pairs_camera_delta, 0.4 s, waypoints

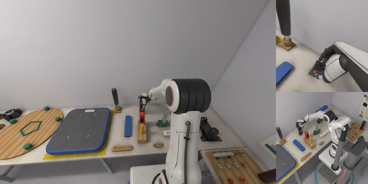R 46 135 936, -16 79 58, -15 -61 78, 45, tips 22 34 177, 33 100 178, 9 100 178, -14 57 94, -30 56 85. Base. Camera 1566, 0 -79 -62

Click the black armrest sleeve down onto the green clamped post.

position x=-2 y=+5 z=+3 rotation rx=+0.1 ry=-0.1 rz=+0.2 grip=-11 thumb thumb_x=-1 thumb_y=+6 thumb_z=+0 index index_x=+0 index_y=-6 index_z=+0 middle middle_x=+0 middle_y=-6 middle_z=+0 ring ring_x=+0 ring_y=+0 ring_z=+0 little little_x=+0 little_y=+0 little_z=+0 | base forward=+0 left=+0 turn_left=+0.0
